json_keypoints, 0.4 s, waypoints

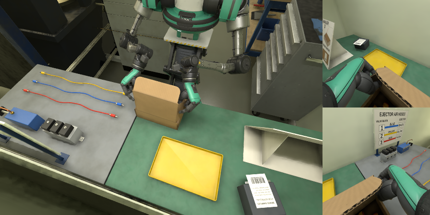R 568 -112 162, 48 37 -80, 62 -78 0, 0, tips 15 37 122, 17 50 122, 6 45 64, -10 44 58, -22 41 51. L 562 122 155, 52 -31 -80, -52 -86 0, 0, tips 15 -32 124, 18 -45 122, 6 -45 63, -10 -43 57, -22 -42 51. Base. Camera 946 191 783, -50 -22 -84, -35 94 -3
{"right": {"points": [510.4, -156.1, 257.4, 561.3, -103.7, 161.7, 573.7, -119.4, 161.8], "thumb": [14.6, 37.4, 122.2], "index": [17.2, 49.7, 122.4], "middle": [6.4, 45.4, 64.3], "ring": [-10.1, 43.6, 57.7], "little": [-21.7, 41.5, 51.3]}, "left": {"points": [500.2, 160.1, 250.8, 556.9, 113.8, 155.3, 567.2, 131.0, 155.2], "thumb": [15.3, -32.1, 123.6], "index": [18.1, -44.7, 121.8], "middle": [6.3, -45.4, 62.8], "ring": [-10.4, -43.5, 57.0], "little": [-22.2, -41.9, 51.0]}, "base": [0.0, 0.0, 0.000]}

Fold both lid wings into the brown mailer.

{"right": {"points": [503.6, -173.4, 262.5, 549.8, -117.0, 166.7, 563.4, -131.8, 166.6], "thumb": [14.5, 35.1, 122.5], "index": [17.1, 51.1, 122.6], "middle": [6.4, 45.3, 65.5], "ring": [-10.1, 42.4, 58.3], "little": [-21.1, 41.0, 51.6]}, "left": {"points": [511.1, 183.5, 255.0, 556.4, 126.4, 159.2, 570.1, 141.0, 159.0], "thumb": [15.2, -30.6, 123.6], "index": [17.4, -46.9, 121.7], "middle": [6.3, -44.3, 63.9], "ring": [-10.4, -43.4, 57.5], "little": [-22.1, -40.8, 51.2]}, "base": [0.0, -0.1, 0.000]}
